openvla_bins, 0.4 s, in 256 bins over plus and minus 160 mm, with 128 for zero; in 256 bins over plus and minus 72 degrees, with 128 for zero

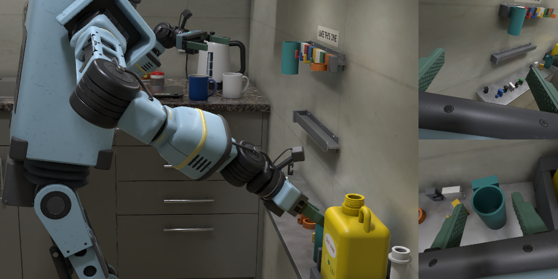R 227 159 1260, 78 54 32, 21 25 -94, 61. L 19 -310 1975, 81 23 -55, -59 28 -76, 110. Base. Camera 572, 2 -97 -25

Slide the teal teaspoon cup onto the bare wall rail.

141 148 136 128 127 128 141 128 128 128 128 128 128 255 128 128 128
